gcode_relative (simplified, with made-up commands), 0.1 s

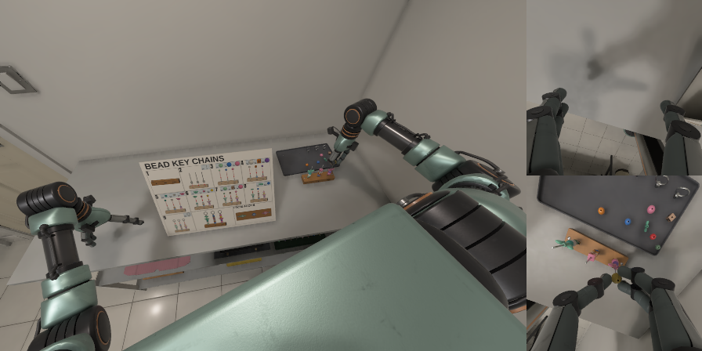R 416 -514 920, 0 0 -100, 23 -97 0, 7, tips 0 -12 146, 12 13 147, -12 12 146. L 522 339 876, 0 0 -100, 0 -100 0, 126, tips 0 75 145, 12 -74 147, -12 -74 147. Base. Camera 119 -33 1486, 52 -26 -81, -44 -90 0

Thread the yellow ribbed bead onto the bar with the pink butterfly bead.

T1 G91 G1 X0.0 Y0.2 Z-0.5 A0.0 B0.0 C0.0 S0.5
